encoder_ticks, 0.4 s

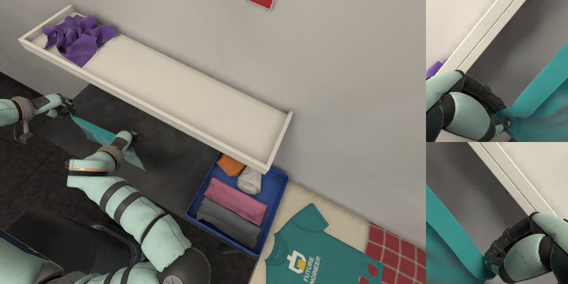R joints 127 76 -88 134 94 -85 111, 460 -124 1138, 27 3 -96, 96 12 27, 0, tips 14 40 101, 17 46 104, 4 46 104. L joints 105 67 -60 132 99 -105 115, 461 101 1138, 26 -4 -96, -95 14 -27, 0, tips 13 -36 103, 18 -48 105, 4 -46 104. Torso joints 217. Base. Camera 272 -413 1776, 45 11 -89, 45 -89 12
3497,2914,1048,3572,3113,1080,3311,0,14,40,101,17,46,104,4,46,104,3240,2814,1363,3549,3169,849,3352,0,13,-36,103,18,-48,105,4,-46,104,217,0,0,2048

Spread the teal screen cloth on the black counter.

3402,2895,1001,3623,2860,1089,3433,0,15,48,98,17,38,100,4,43,102,3130,2794,1331,3597,2936,874,3390,0,14,-47,99,17,-38,101,4,-43,103,216,0,0,2048
